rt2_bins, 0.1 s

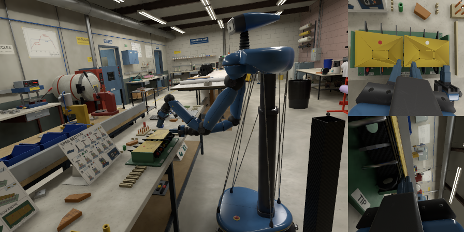R 628 -44 877, 100 6 1, -1 0 100, 2. L 631 153 989, 47 -4 -88, -8 -100 0, 26. Base. Camera -33 1493 1434, 36 -90 -25, -93 -35 -9

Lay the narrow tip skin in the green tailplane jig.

0 128 128 126 128 128 128 255 128 128 128 128 128 128 184 128 128 128
